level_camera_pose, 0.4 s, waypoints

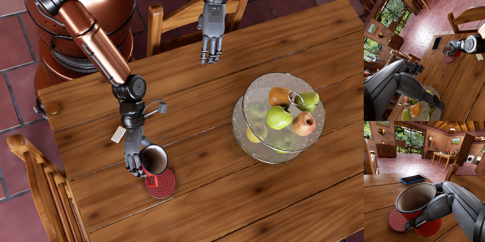R 81 1084 312, 56 73 -39, -43 -14 -89, 76, tips 12 -10 103, 18 78 105, 4 80 106, -10 76 102. L 185 834 551, 0 100 0, -12 0 99, 81, tips 13 10 103, 18 -89 104, 3 -89 105, -11 -90 102. Camera 1976, 15 92 37, 99 -16 0
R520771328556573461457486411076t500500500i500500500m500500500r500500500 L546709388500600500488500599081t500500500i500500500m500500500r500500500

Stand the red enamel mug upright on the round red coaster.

R528773322577553463459496409061t499526504i500476498m500491500r500496500
